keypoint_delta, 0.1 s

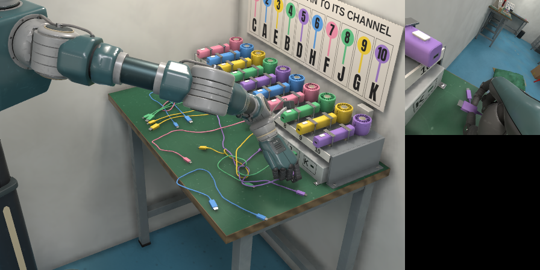R 241 864 1088, 17 98 9, 49 0 -87, 4, tips 18 33 106, 19 60 108, 7 45 62, -10 43 56, -22 41 51. Base. Camera 892, 0 55 83, 100 0 0

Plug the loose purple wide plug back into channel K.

R515501511501500493497500501t501508495i501492496m500500500r500500500l500500500 B500500500
